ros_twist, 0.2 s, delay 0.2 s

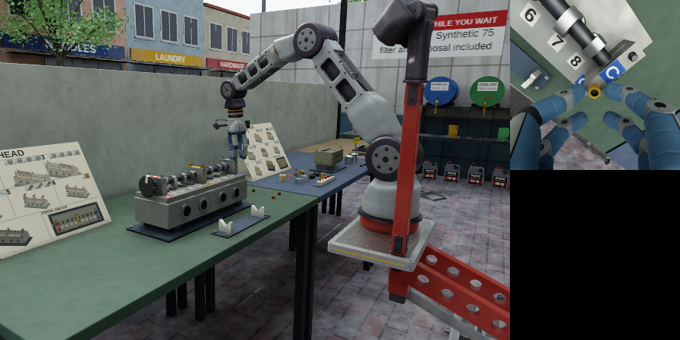R 893 -103 199, -5 -5 -100, 76 -65 -1, 20, tips 18 -18 147, 18 18 147, -18 17 146, -18 -17 146. Base. Camera 56 1088 441, 53 -83 -20, -84 -54 2

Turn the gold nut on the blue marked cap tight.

twist: {linear: {x: 0.039, y: 0.004, z: 0.001}, angular: {x: 0.01, y: 0.00, z: 2.06}}
gripper: {position: 0.020}
thumb: {thumb_x: 0.000, thumb_y: 0.000, thumb_z: 0.000}
index: {index_x: 0.000, index_y: 0.000, index_z: 0.000}
middle: {middle_x: 0.000, middle_y: 0.000, middle_z: 0.000}
ring: {ring_x: 0.000, ring_y: 0.000, ring_z: 0.000}
cmd_vel: {linear: {x: 0.000, y: 0.000}, angular: {z: 0.00}}
